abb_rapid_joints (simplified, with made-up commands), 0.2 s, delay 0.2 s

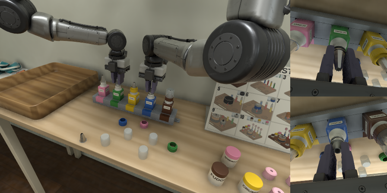R joints -16 9 -42 104 -4 -85 45, 194 -55 131, 0 0 -100, -4 -100 0, 13. L joints -2 26 -58 106 12 -82 57, 210 106 129, 0 0 -100, -4 -100 0, 18. Torso joints 728. Base. Camera -349 -199 422, 82 25 -51, 33 -94 6
T_ROB_R: MoveAbsJ [-16.2,9.5,-41.7,103.8,-3.8,-85.4,44.8], v10, fine, tool0;
T_ROB_R: g_MoveTo 12.7;
T_ROB_L: MoveAbsJ [-2.3,26.3,-57.9,105.7,11.9,-82.1,57.1], v10, fine, tool0;
T_ROB_L: g_MoveTo 18.2;
Set_torso [727.6];
Set_base [0.0,0.0,0.0];

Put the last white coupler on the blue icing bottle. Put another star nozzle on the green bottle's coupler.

T_ROB_R: MoveAbsJ [-16.0,9.3,-41.6,102.4,-3.8,-84.2,44.8], v30, fine, tool0;
T_ROB_R: g_MoveTo 9.1;
T_ROB_L: MoveAbsJ [-2.3,26.0,-57.9,104.3,11.7,-80.9,56.9], v30, fine, tool0;
T_ROB_L: g_MoveTo 14.6;
Set_base [0.0,-0.1,0.0];
